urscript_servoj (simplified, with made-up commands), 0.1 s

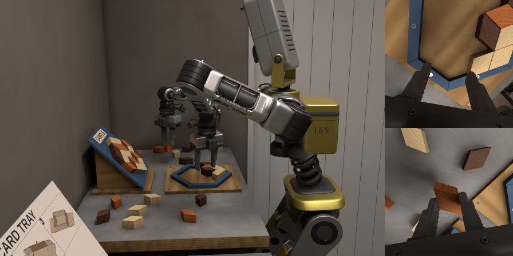R joints 85 56 -81 94 -93 95 -22, 474 -298 99, 1 0 -100, -86 51 -1, 32. L joints 118 6 -114 117 -77 55 45, 305 -39 83, 6 -11 -99, -85 -53 0, 54. Torso joints 381. Base. Camera 240 1313 538, 8 -97 -23, -100 -8 -2
right: servoj([1.4881, 0.9714, -1.4136, 1.6363, -1.6186, 1.6612, -0.3785])
right: rq_move(182)
left: servoj([2.0634, 0.1081, -1.9972, 2.0444, -1.3498, 0.9558, 0.7896])
left: rq_move(131)
set_torso([0.381])
set_base([0.000, 0.000, 0.0000])

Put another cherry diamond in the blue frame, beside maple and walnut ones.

right: servoj([1.5045, 0.9753, -1.4355, 1.8006, -1.5852, 1.6591, -0.0627])
right: rq_move(189)
left: servoj([2.0830, 0.1788, -2.0289, 2.0969, -1.3389, 0.9605, 0.7310])
left: rq_move(130)
